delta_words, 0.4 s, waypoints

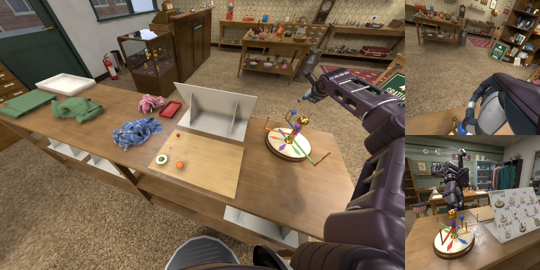R 462 357 551, -22 91 36, 85 0 53, 4, tips 14 26 90, 16 48 92, 5 38 54, -9 35 49, -18 34 44. Base. Head -10 47. Camera 589, 0 73 68, 100 0 0

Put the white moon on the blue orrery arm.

R right 1 down 19 near 2 tipaway 0 close 4t500504498i500497498m500500500r500500500l500500500 B500500500
